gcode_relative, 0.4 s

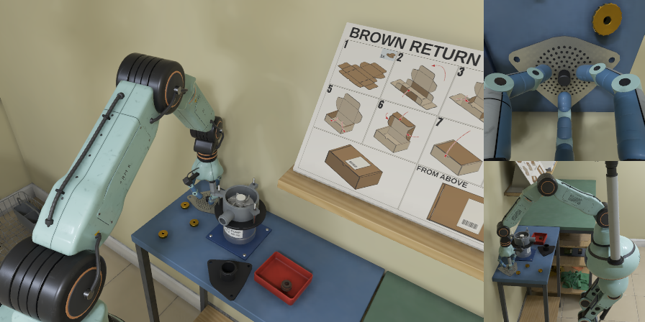R 529 153 27, -1 0 -100, 48 88 -1, 34, tips 0 -25 147, 21 12 147, -21 13 146. Base. Camera -158 -442 834, 66 46 -59, 59 -81 4

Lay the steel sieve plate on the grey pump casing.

G91 G1 X0.2 Y0.1 Z-5.7 A0.0 B0.0 C0.0 S32.0
M100 (thumb) 0.0 2.9 0.0
M100 (index) -2.6 -1.9 0.2
M100 (middle) 2.1 -1.6 -0.1
